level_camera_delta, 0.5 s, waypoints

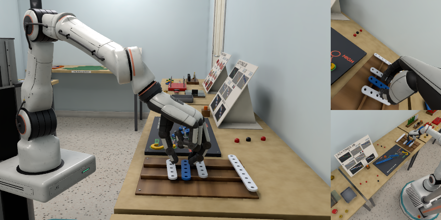R 53 322 780, 4 100 0, 100 -4 -3, 26, tips 21 43 176, 33 90 178, 9 90 178, -14 57 93, -30 56 85. Base. Camera 372, 0 24 97, 100 -1 0

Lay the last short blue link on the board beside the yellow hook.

R508524501500500500501t500500500i500501500m500500500r500500500l500500500 B500500500
